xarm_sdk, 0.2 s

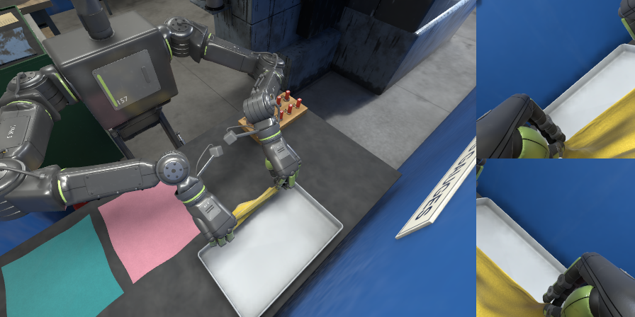R 601 -37 126, 14 -1 -99, 98 12 14, 0, tips 15 33 124, 23 46 124, 5 46 125, -13 47 122, -27 49 110. L 593 158 129, 15 -2 -99, -98 10 -15, 0, tips 13 -41 123, 19 -51 126, 4 -54 125, -13 -47 122, -27 -49 109. Base. Camera 755 -117 705, -44 35 -83, 64 77 -1
right.set_servo_cartesian([600.9, -37.4, 126.0, 172.2, 1.3, 96.8])
right.set_gripper_position(0)
right.move_thumb(14.7, 33.3, 123.9)
right.move_index(23.0, 45.8, 124.2)
right.move_middle(4.7, 46.1, 125.1)
right.move_ring(-12.7, 47.0, 121.9)
right.move_little(-27.2, 49.2, 109.7)
left.set_servo_cartesian([592.9, 157.5, 129.1, -171.5, -0.5, -96.1])
left.set_gripper_position(0)
left.move_thumb(12.9, -40.6, 122.8)
left.move_index(19.2, -51.1, 125.8)
left.move_middle(3.8, -54.3, 124.5)
left.move_ring(-12.6, -46.8, 121.8)
left.move_little(-27.4, -48.7, 109.1)
base.move(0.0, 0.0, 0.0)

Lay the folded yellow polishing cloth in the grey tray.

right.set_servo_cartesian([616.7, -37.5, 115.6, 171.2, 1.0, 96.8])
right.move_thumb(17.0, 49.4, 119.0)
right.move_index(19.4, 38.2, 120.4)
right.move_middle(4.9, 42.1, 123.0)
right.move_little(-27.5, 49.6, 109.7)
left.set_servo_cartesian([609.4, 157.4, 119.2, -171.0, -0.3, -96.1])
left.move_thumb(17.2, -54.3, 118.1)
left.move_index(19.3, -37.5, 120.7)
left.move_middle(4.4, -51.3, 123.6)
left.move_ring(-12.6, -46.7, 121.8)
left.move_little(-27.3, -48.7, 109.1)
base.move(-0.1, 0.2, 0.0)
